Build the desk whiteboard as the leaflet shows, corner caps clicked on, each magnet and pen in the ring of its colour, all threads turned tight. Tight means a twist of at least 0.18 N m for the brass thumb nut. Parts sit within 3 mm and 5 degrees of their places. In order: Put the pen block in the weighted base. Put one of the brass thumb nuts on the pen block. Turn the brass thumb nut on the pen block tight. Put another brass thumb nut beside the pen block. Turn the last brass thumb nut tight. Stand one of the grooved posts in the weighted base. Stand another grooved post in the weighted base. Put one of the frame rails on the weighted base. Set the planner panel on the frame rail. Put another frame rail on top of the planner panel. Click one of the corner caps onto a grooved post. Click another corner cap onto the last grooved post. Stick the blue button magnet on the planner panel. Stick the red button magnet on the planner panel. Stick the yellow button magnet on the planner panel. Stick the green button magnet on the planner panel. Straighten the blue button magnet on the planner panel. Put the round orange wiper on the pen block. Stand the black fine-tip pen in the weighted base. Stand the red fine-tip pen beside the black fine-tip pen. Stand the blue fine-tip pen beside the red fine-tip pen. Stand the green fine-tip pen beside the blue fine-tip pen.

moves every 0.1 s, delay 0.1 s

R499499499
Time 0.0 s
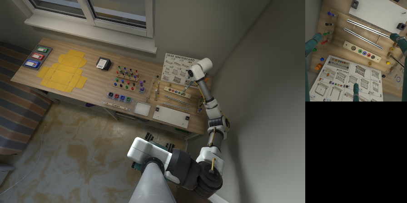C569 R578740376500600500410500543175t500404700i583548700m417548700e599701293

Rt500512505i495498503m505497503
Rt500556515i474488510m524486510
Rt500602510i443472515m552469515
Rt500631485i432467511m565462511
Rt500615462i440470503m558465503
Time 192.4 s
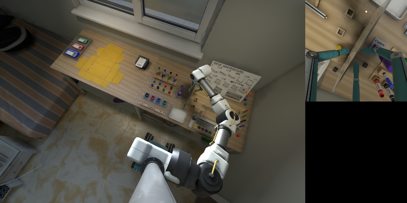C569 R591773387500600500410500543038t500475699i522512699m478513700e606686297

R498510500
R499505499
R499503499
hold
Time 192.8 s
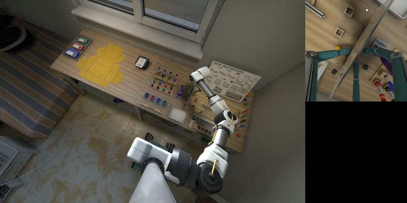C569 R591777387500600500410500543038t500475699i522512699m478513700e605688297

hold
hold
Rt500511501i489494500m510494500
Rt500510501m511493500
Rt500511501i489494500m510494500
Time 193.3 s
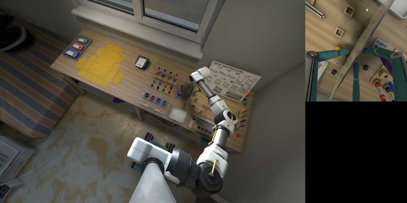C569 R591778387500600500410500543034t500477700i520511700m480512700e604689297

Rt500513499
Rt500511498
hold
Rt500508497i499498500m501498499
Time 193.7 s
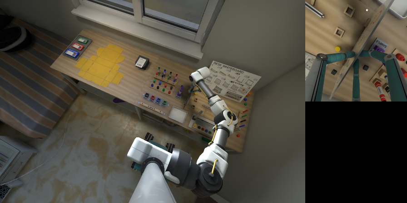C569 R591778387500600500410500543008t500493700i510507700m490507700e604689297

Rt500510496i499497499m502496498
Rt500512496i499495499m502495498
Rt500513495i499493498m503493497
Rt500514495i499491498m503491498
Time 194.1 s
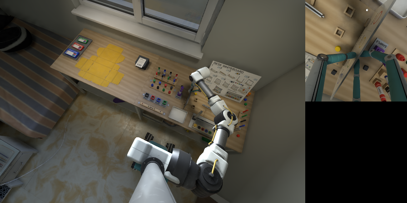C569 R591778387500600500410500543007t500495699i510508700m490508700e604689297

Rt500515495i498489498m503489498
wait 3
R499489499
R499479499
R499470499
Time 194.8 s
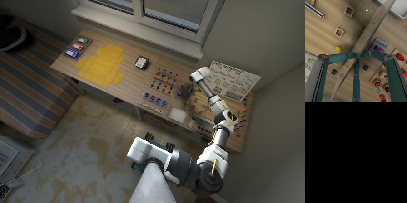C569 R591777387500600500410500543007t500495699i510507700m490507700e604689297

R499466498500502500500
R502465494500508500500
R506464488500515500500
R513459476500525500500
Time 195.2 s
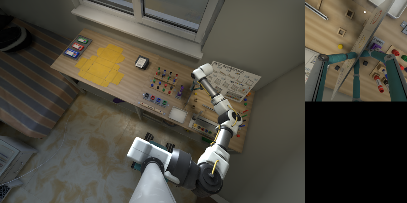C569 R592766386500600500412500548007t500495700i510507700m490507700e608685296

R518451467500532501500e535487472
R524444459500539501500e540484465
R527441456500542502500
R531440457499544502500
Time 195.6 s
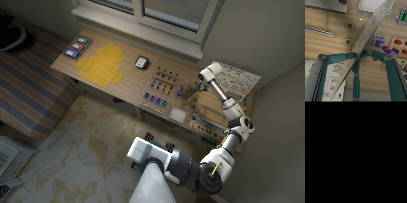C569 R599747374499600501441498581007t500495700i510507700m490507700e622680283

R534442457499544502500
R536448453498542501500
R536455447498538501500
R533462440499532501500
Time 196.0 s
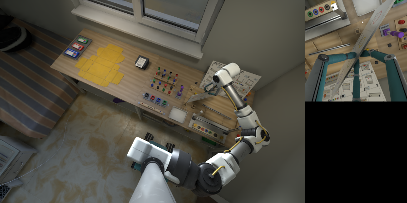C569 R610731360498600501482498598007t500495700i510507700m490507700e630676273

R531465436499528501500e527484440
R528468433499526501500e525481434
R527468432499525501500
R526471432499524501500
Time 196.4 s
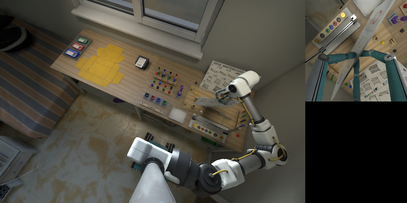C569 R622718336497600502520498598007t500495700i510507700m490507700e641669247

R524474435498522501500
R520482444498518501500
R515490457498514501500
R508501474
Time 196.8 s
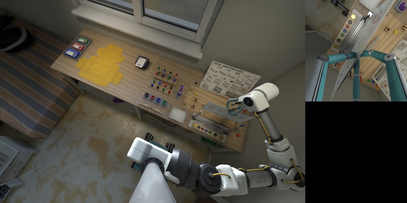C568 R629712317497600502542500591007t500495700i510507700m490507700e644662228

R503509487499504500500
R499511496
R498508499
R498504500
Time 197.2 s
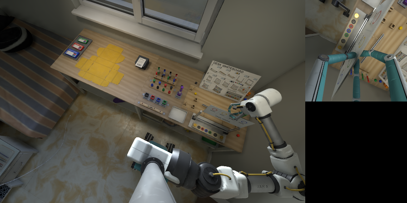C568 R630715314496600501545501589007t500495700i510507700m490507700e644662224

R498502500
hold
hold
R499499499
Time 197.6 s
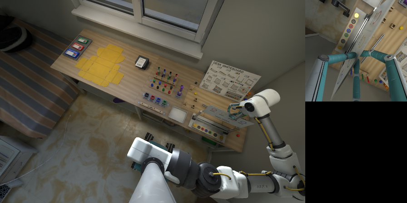C568 R630716314497600501545501589007t500495700i510507700m490507700e644662224

hold
hold
R498498499501501500500
R498498499502501500500
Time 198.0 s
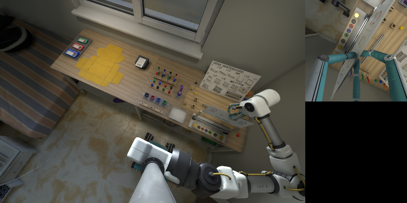C568 R630717314497600501545500589007t500495700i510507700m490507700e644662224

hold
hold
R498498500
hold
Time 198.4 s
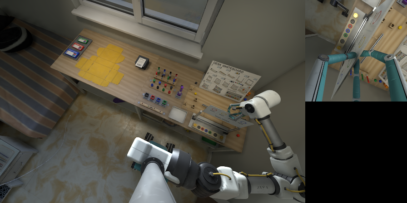C568 R630717314496600503546499589007t500495700i510507700m490507700e644662222

hold
R497499501
R497501502
R497502502
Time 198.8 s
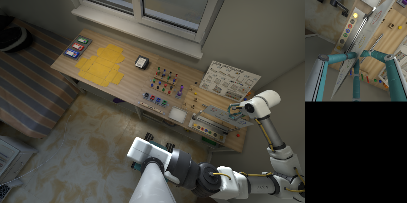C568 R630717314496600503545499589007t500495700i510507700m490507700e644662223

R498502500
R498502499
R498502499
R498502500
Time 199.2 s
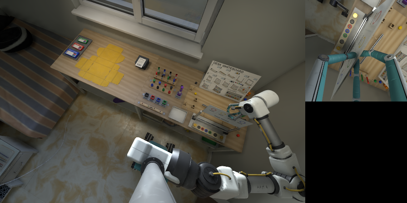C568 R630718314496600503546499589007t500495700i510507700m490507700e644663223

R498502500
R499501500
R500501499
R500501499
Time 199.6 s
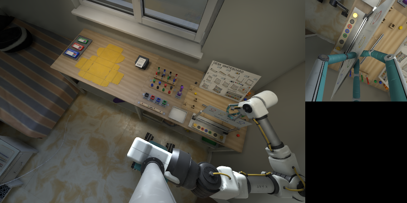C568 R630720314496600503545499589007t500495700i510507700m490507700e643663223

R499503499
R498503500
R498504500
R498503500
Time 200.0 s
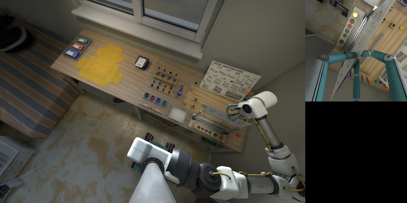C568 R630721314496600503546499589007t500495700i510507700m490507700e643663222

R498503499
hold
hold
hold
